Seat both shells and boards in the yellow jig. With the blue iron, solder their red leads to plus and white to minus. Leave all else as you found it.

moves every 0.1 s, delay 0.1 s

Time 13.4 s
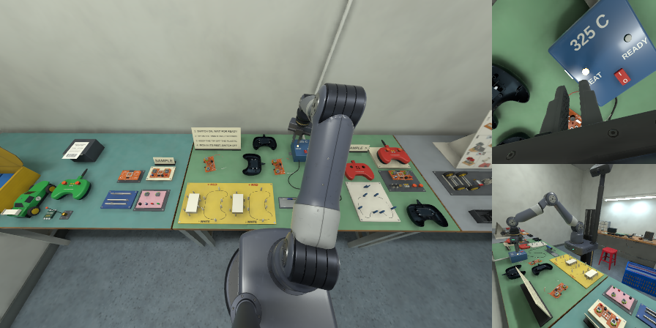C554 R561661404500600500589500454020e549559333 E500554

R460499519501535500500
R461500520500536500500
R461500520500536500500
R461502519501535500500
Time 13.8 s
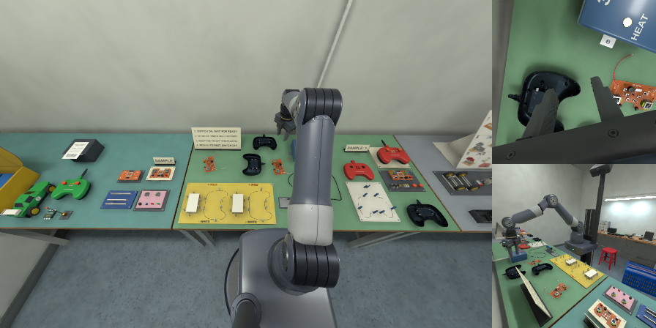C554 R544661413500600500553499415043e540564338 E500554

R463507517501533500500
R468513516501530500500
R480517510500519500500
R492517503500508500500
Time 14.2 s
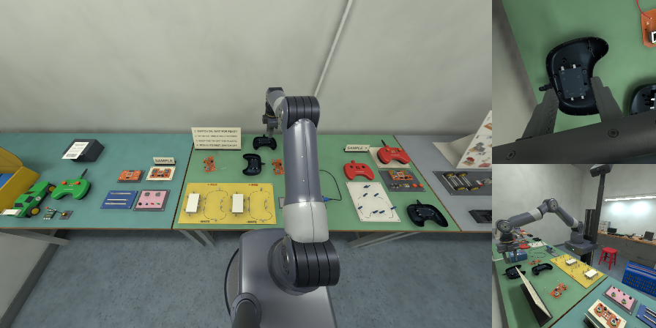C554 R528665421500600500506500400043e532573343 E500554

R498510500
hold
R501499499
hold
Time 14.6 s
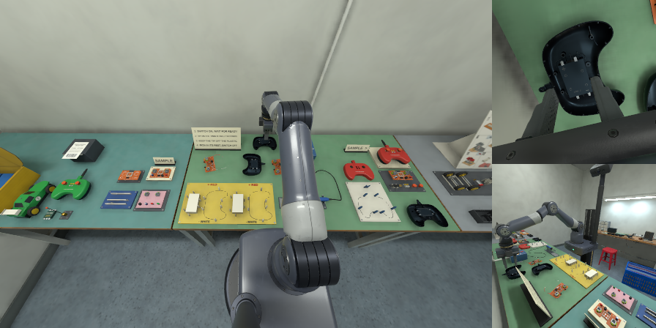C554 R525669422500600499499499400043e531577344 E500554

hold
hold
hold
R501499499
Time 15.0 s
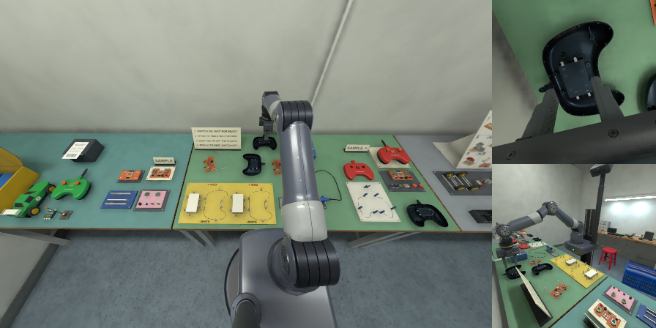C554 R526669422500600500499500400043e531576344 E500554

hold
hold
hold
R500505499
